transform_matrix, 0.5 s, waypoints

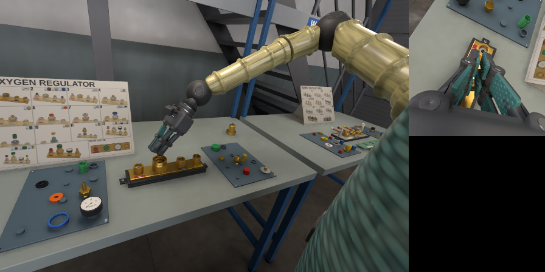R 670 11 999, 2 62 -79, 100 -3 0, 5. Camera 181 255 1334, 66 -60 -45, -61 -78 14
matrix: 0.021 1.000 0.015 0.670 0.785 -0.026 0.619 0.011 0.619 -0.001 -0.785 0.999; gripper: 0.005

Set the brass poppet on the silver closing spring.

matrix: 0.021 1.000 0.016 0.671 0.785 -0.027 0.620 0.011 0.620 -0.001 -0.785 0.972; gripper: 0.000
